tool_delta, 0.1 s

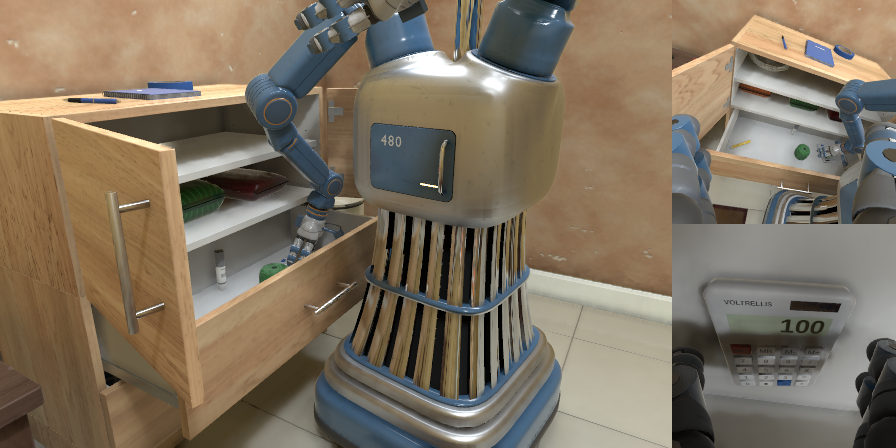R -96 533 1298, -31 95 2, -24 -6 -97, 115, tips 0 -71 116, 15 70 117, -15 69 117. L 9 -54 680, -77 32 55, 44 -37 82, 115, tips 0 72 116, 15 -71 117, -15 -71 117. Camera 877, 0 33 95, 100 1 0

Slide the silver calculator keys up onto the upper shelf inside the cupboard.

R501498504500501499500t500500500i500500500m500501500 L500500500
